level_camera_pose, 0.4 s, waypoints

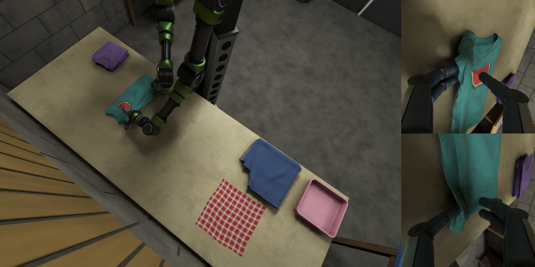R -188 1072 694, -53 74 42, -58 -68 45, 36, tips 0 -27 146, 12 26 147, -12 26 146. L -336 1073 501, -54 73 42, -58 -68 45, 36, tips 0 27 146, 12 -26 147, -12 -26 147. Base. Camera 1113, 8 93 35, 100 -8 0
R453768423447574542442432545036t500500500i500500500m500500500 L416768375446573542442432545036t500500500i500500500m500500500 B500500500

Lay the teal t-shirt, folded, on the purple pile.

R463759416460586532432449553060t500488500i500512500m500512501 L426759369459586531432449552060t500512500i500488500m500488500
